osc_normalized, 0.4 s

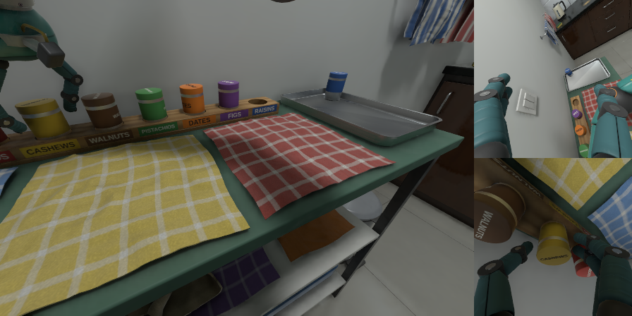R 589 118 71, 25 23 -94, -67 74 0, 63, tips 0 -40 145, 12 40 146, -12 39 147. L 468 -160 499, 25 -87 -43, -78 8 -62, 126, tips 0 75 145, 12 -74 147, -12 -74 147. Base. Head -26 34. Camera 181 -39 176, 75 -37 -55, -44 -90 0

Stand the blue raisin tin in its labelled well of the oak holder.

[-0.004, -0.002, 0.140, 0.000, 0.000, 0.000, 0.00, 0.000, 0.000, 0.000, 0.000, 0.000, 0.000, 0.000, 0.000, 0.000, 0.000, 0.000, 0.000, 0.000, 0.000, 0.000, -1.00, 0.000, 0.000, 0.000, 0.000, 0.000, 0.000, 0.000, 0.000, 0.000, 0.000, 0.000, 0.000, 0.000, 0.000]
